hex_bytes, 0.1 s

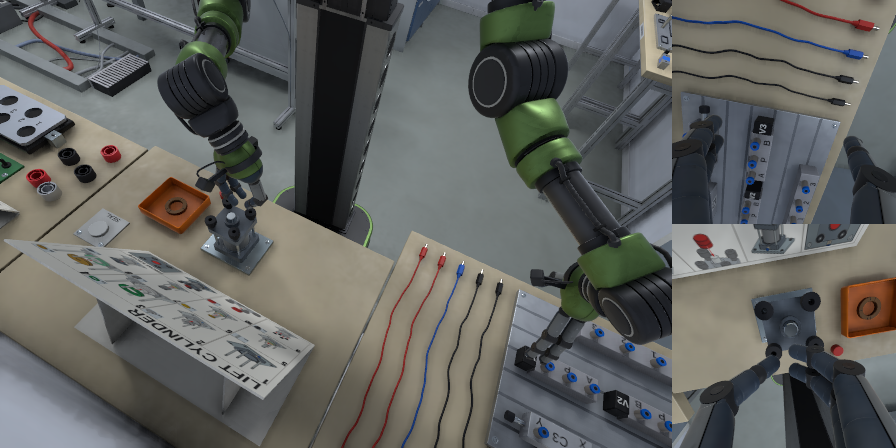R -124 570 435, -4 100 3, -85 -5 52, 9, tips 0 -13 145, 12 14 147, -12 12 147. L 435 585 224, 0 100 0, 36 0 93, 126, tips 0 75 145, 12 -74 147, -12 -74 147. Base. Camera 726, 9 82 56, 99 -10 0

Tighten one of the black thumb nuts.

7EF8487F680F806647FFF8008008008007EF7FF8007F37FF800800800800800800000800800800800800800800800800800800800
